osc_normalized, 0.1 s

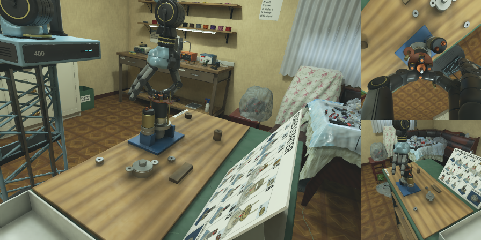R 539 130 191, -5 -5 -100, -75 -65 7, 3, tips 0 -16 156, 30 99 175, 0 11 159, -30 99 175. Base. Camera 913 -564 426, -35 86 -38, 91 41 10

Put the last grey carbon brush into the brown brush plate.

[0.000, 0.000, 0.000, 0.000, 0.000, 0.000, 1.00, 0.000, -0.012, 0.006, 0.000, 0.000, 0.000, 0.000, 0.025, 0.013, 0.000, 0.000, 0.000, 0.000, 0.000, 0.000]
